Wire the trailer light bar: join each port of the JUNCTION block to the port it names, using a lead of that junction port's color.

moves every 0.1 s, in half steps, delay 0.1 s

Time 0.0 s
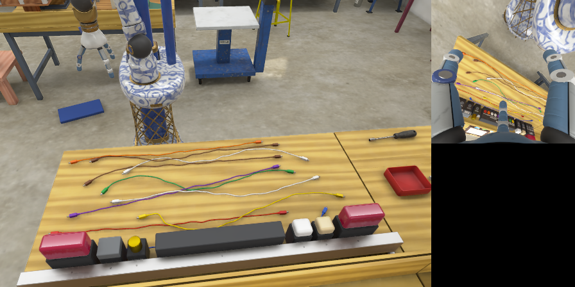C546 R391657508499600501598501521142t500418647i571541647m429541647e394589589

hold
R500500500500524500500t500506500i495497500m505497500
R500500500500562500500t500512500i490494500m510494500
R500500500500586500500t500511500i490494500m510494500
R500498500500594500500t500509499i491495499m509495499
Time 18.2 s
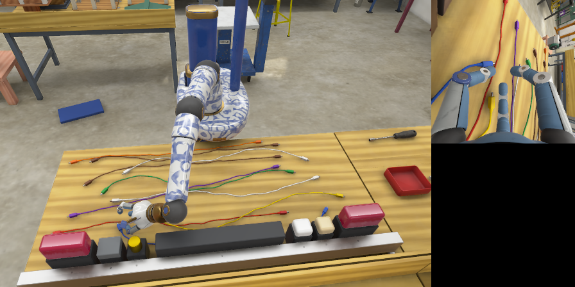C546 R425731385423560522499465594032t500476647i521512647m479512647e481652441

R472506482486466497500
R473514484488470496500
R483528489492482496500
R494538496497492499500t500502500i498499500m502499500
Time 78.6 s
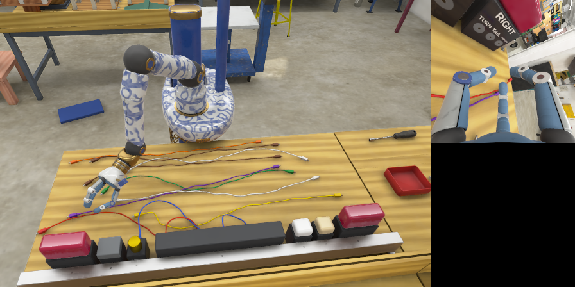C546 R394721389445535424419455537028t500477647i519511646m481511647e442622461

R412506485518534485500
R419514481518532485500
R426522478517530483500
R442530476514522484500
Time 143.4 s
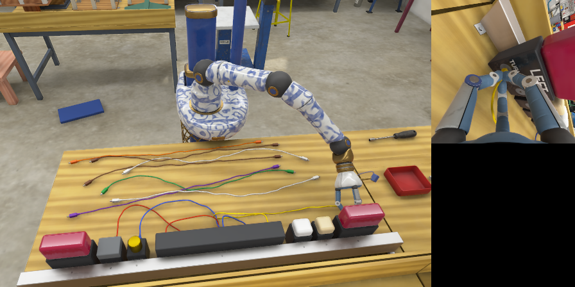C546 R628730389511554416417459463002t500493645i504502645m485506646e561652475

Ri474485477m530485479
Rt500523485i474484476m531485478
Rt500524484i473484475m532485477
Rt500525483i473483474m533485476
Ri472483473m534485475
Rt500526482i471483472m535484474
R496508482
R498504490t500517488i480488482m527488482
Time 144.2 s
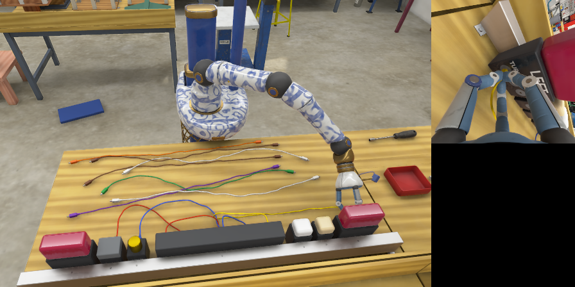C546 R628730389511554416417459462002t500493645i503502645m484505646e561653475

R499500498t500499497i500499496m511498495
R500500500t500486501i514508501m498505500
R499496504t500484502i517510503m496507501
R495478517t500485503i517510504m495508502
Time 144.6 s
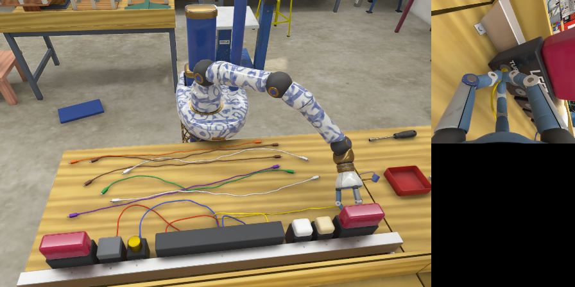C546 R628730389510554416417458463005t500489644i505503643m485505645e561652475

R488466530498496501500t500494501i508504502
R482468532494484500500t500499500m499501500e493432528
R478480527489474500500t500502500i499500500m500499500e489434529
R473490527487468498500
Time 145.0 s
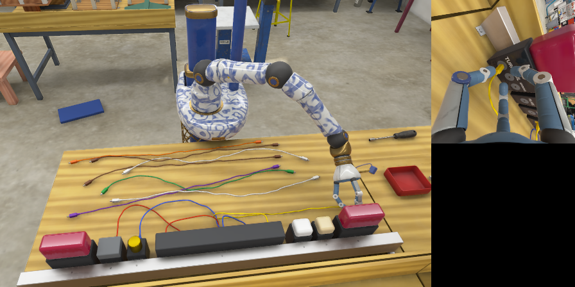C546 R626724394516551416419458459030t500476647i520511647m480512647e560642479

R469494526487468498500i499500500
R469498526489468498500
R470498524490466495500
R470500524490464495500
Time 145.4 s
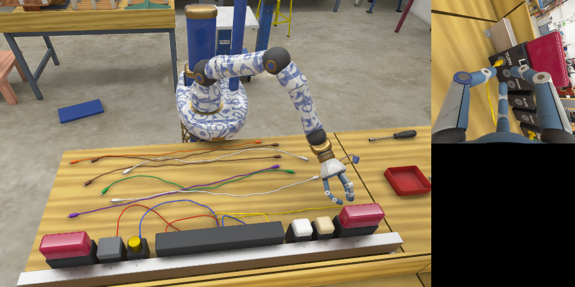C546 R621722400537543418430454445028t500478647i519512646m481511647e555631481

R470500524490464495500
R472500523492464496500
R471502521494464496500
R469502520494462496500
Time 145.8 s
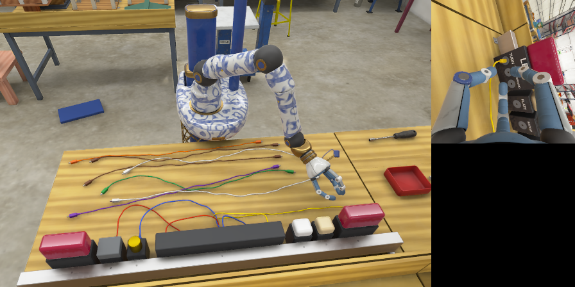C546 R615722407559536428446452431028t500478647i519511646m481511647e546626474

R470502522497462497500
R470500522497462499500
R471500519498462501500
R470500517501462502500
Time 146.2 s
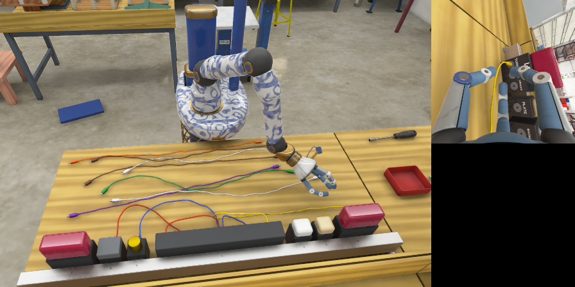C546 R609722413578534447466452419028t500478647i519511646m481511647e536625466

R470500517501462504500
R473500518499462504500
R475500518500464506500
R474500516501464508500e478496491
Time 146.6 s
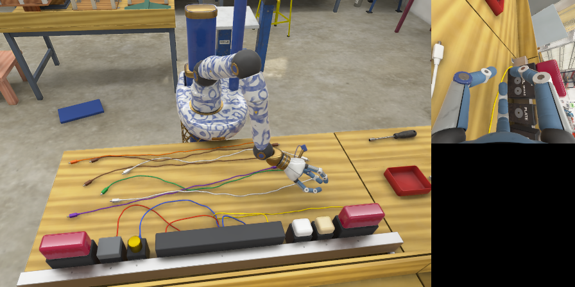C546 R603722419589536471490453412028t500478647i519511646m481511647e526624461

R474500516502464510500
R479502518500464513500
R481504518498464513500
R482508519498466513500
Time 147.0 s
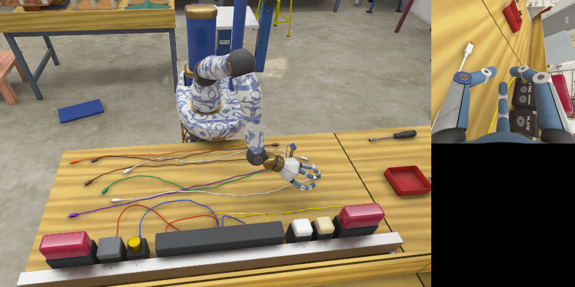C546 R597723424590543495517454413028t500478647i519511646m481511647e522623460

R484510521498466513500
R491514522499466515500
R497520522497468516500
R509526520498474511500
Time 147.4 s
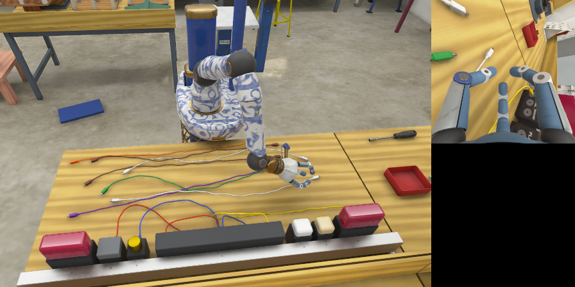C546 R594726430584552518544457421028t500478647i519511646m481511647e523624460

R516528515498482507500
R512518509
hold
R500498500500500500500
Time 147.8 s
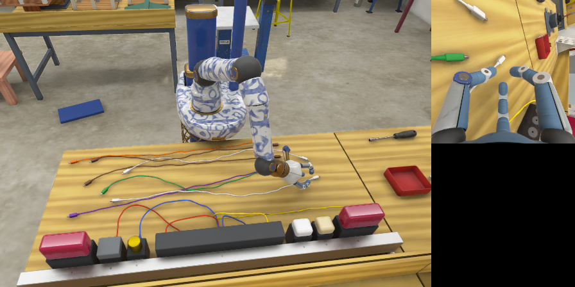C546 R596731433577557529557459429028t500478647i519511646m481511647e528628459

R500500500
hold
hold
hold
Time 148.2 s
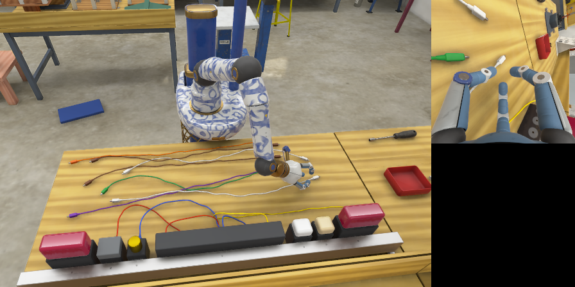C546 R595731433577557529557459429028t500478647i519511646m481511647e528628459

R519506512
R540516522
R548522527
R547524525498500501500t500503500i498498500m502499500
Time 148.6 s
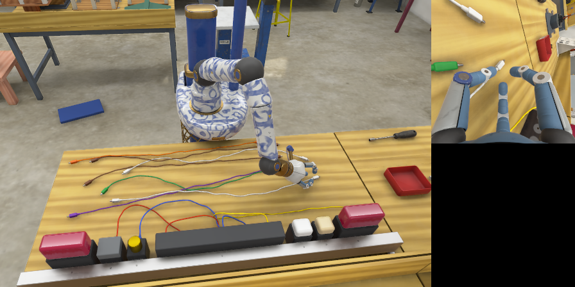C546 R601733436577557529557459429028t500478647i519511646m481511647e530630459

R535526519t500509500i493496500m507496500
R518524508t500507500i494496500
R506516504t500504498i495497498m506497498
R503510501t500502500i498499500m502499500
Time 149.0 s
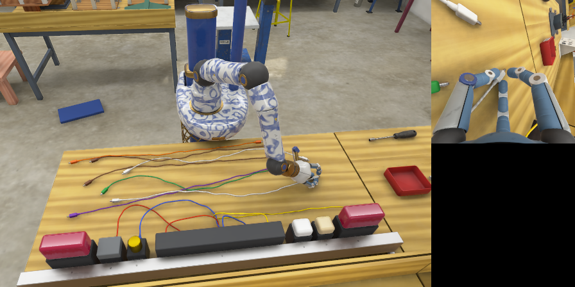C546 R607739440577558529557459429015t500485647i514508647m486508647e534633459

R500508500t500499500i496498500
R500510500t500498501i498498501m498500501
Rt500499501i498499500m499499500
R499510498t500501500i497498498m504496498
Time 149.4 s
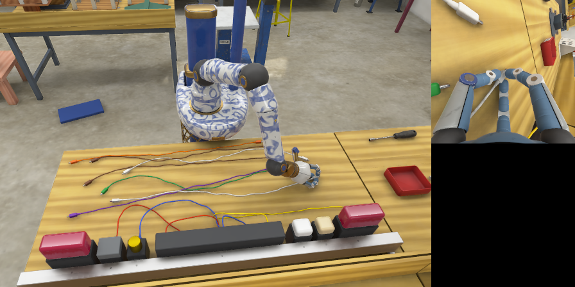C546 R607740440577557529557459429011t500487645i511506647m487509647e535635459

Rt500504499i494496496m508493496
R501506497
R501496497i496498497
R501482497i498499499m507492496
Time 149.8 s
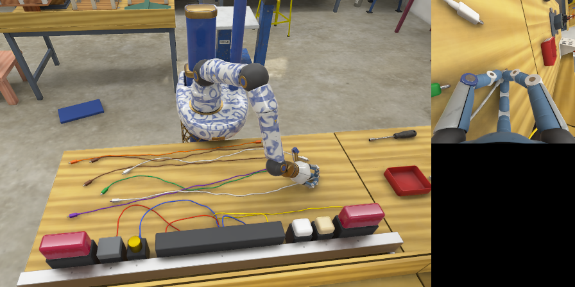C546 R607740440577557528557459429005t500488645i506503643m489509646e535634459

R500462500t500503499i500501500m505493497
R499452503t500502499i503502502m501495498
R499468503t500502499m500495499
hold
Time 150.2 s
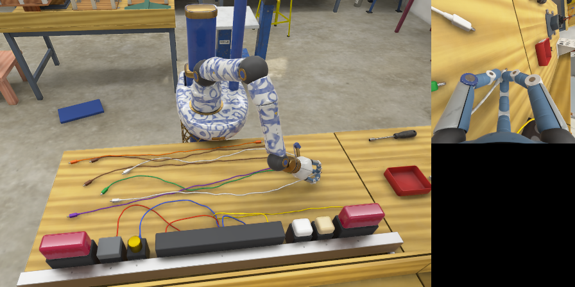C546 R607732440577558528557459429007t500487646i506504643m489509646e534630461

R499498498
hold
hold
hold
R482482498t500505498i498499499m505495497
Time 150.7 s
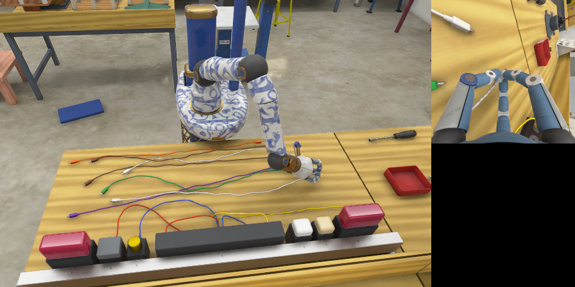C546 R607732440577558528557459429008t500486646i508505644m488508646e533629462

R459466493500504500500m506495497
R433470484499518498500t500506497i497498498m506494496
R415484471499532498500t500506497i497498498m507493496
R409492465499536498500t500505498i499499500m505493497
